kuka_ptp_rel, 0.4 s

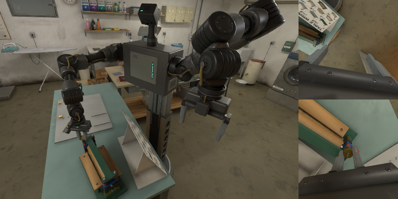R joints 89 10 -111 82 -68 2 -53, 548 -103 1007, 0 0 -100, 58 -82 0, 25. L joints -16 136 18 105 -72 41 126, 428 486 1356, 0 0 -100, 0 100 0, 110. Torso joints 914. Base. Camera 814 564 1668, -69 -51 -52, -61 79 5

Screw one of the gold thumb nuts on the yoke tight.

R: PTP_REL {A1 -2.64, A2 0.71, A3 4.01, A4 -1.25, A5 -2.91, A6 -2.72, A7 48.90}
R: GRIP(10.2)
L: PTP_REL {A1 -0.40, A2 -0.33, A3 0.12, A4 0.42, A5 0.37, A6 -0.60, A7 0.53}
SET_torso({t1 4.6})
